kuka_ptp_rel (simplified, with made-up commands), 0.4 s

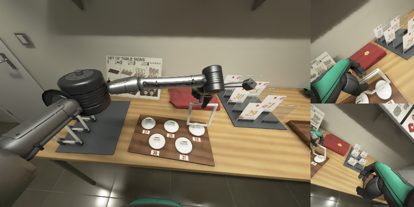R joints 100 121 -50 123 -77 95 -162, 239 -470 455, 1 0 -100, 98 -21 1, 22, tips 15 28 124, 24 65 125, 6 65 125, -10 40 66, -21 39 59. L joints 86 0 -87 85 45 -78 83, 484 -182 222, 5 -13 -99, -99 12 -6, 20, tips 15 -29 125, 24 -64 125, 6 -64 125, -10 -40 66, -21 -39 59. Torso joints 354. Base. Head 4 41. Camera 98 7 567, 73 6 -68, 8 -100 0

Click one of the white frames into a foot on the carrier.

R: PTP_REL {A1 -0.05, A2 -0.13, A3 0.18, A4 0.08, A5 0.00, A6 0.11, A7 0.19}
R: GRIP(22.2)
L: PTP_REL {A1 0.00, A2 0.17, A3 0.04, A4 0.16, A5 0.02, A6 0.01, A7 -0.01}
L: GRIP(9.7)
L: SET_thumb({thumb_x 0.0, thumb_y -5.6, thumb_z 0.1})
L: SET_index({index_x 0.0, index_y 4.1, index_z 0.0})
L: SET_middle({middle_x 0.0, middle_y 4.4, middle_z 0.7})
